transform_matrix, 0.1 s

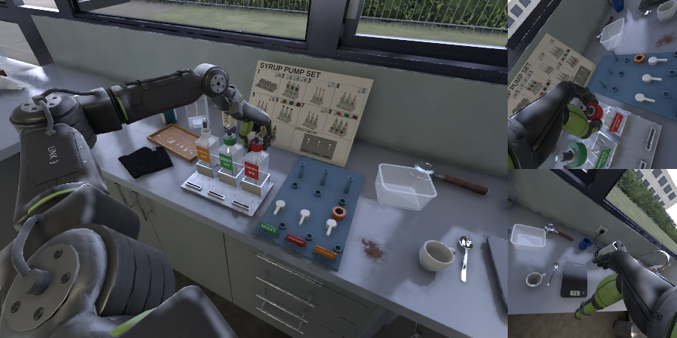R 585 -108 371, 0 0 -100, 100 0 0, 96, tips 15 -12 123, 21 106 124, 4 106 125, -13 107 122, -28 104 102. L 462 483 169, -1 0 -100, -95 30 1, 29, tips 15 -25 124, 25 -69 125, 6 -68 125, -10 -43 56, -22 -42 51. Base. Head 48 41. Camera 80 66 577, 50 56 -66, 74 -67 0
right matrix: 0.000 1.000 -0.003 0.585 1.000 0.000 -0.001 -0.108 -0.001 -0.003 -1.000 0.371; gripper: 0.096; thumb: 0.015 -0.012 0.123; index: 0.021 0.106 0.124; middle: 0.004 0.106 0.125; ring: -0.013 0.107 0.122; little: -0.028 0.104 0.102
left matrix: -0.301 -0.954 -0.009 0.462 -0.954 0.301 0.000 0.483 0.003 0.008 -1.000 0.169; gripper: 0.029; thumb: 0.015 -0.025 0.124; index: 0.025 -0.069 0.125; middle: 0.006 -0.068 0.125; ring: -0.010 -0.043 0.056; little: -0.022 -0.042 0.051
base: 0.000 0.000 0.000
head: 0.840 0.712

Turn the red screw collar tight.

right matrix: 0.000 1.000 -0.002 0.585 1.000 0.000 -0.001 -0.108 -0.001 -0.002 -1.000 0.372
left matrix: -0.547 -0.837 -0.007 0.463 -0.837 0.547 -0.002 0.484 0.005 0.005 -1.000 0.170; gripper: 0.014; thumb: 0.016 -0.039 0.120; index: 0.023 -0.062 0.123; middle: 0.006 -0.062 0.123; ring: -0.010 -0.042 0.056
